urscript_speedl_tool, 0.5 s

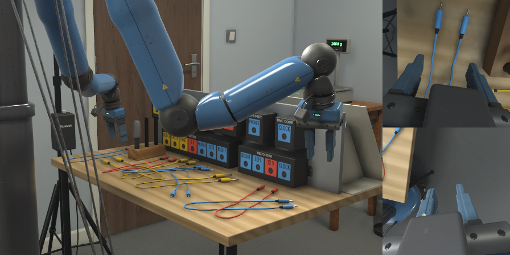R 298 288 1193, 12 97 23, 89 0 -45, 34. L -289 435 2061, 13 99 11, 63 0 -78, 71. Base. Camera 500, 0 19 98, 100 0 0

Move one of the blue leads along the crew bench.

speedl(in_tool([0.000, 0.000, 0.000, 0.00, 0.00, 0.00]), a=5) # right
rq_move(163) # right
speedl(in_tool([-0.007, -0.004, 0.092, -0.01, 0.00, 0.06]), a=5) # left
rq_move(61) # left
set_base([0.000, 0.000, 0.000])
